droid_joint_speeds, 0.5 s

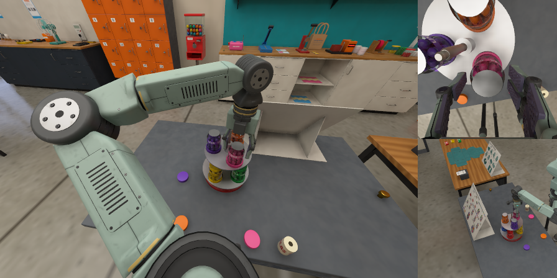R joints -45 114 68 120 58 95 -53, 562 -141 1005, 1 0 -100, -47 -88 0, 68. Torso joints 620. Base. Camera 239 -9 1355, 73 -8 -68, -11 -99 0

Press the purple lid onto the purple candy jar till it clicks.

[-0.30, -0.11, -0.26, -0.17, -0.03, 0.34, 0.59, 0.43, 0.000, 0.000, 0.000, 0.000]
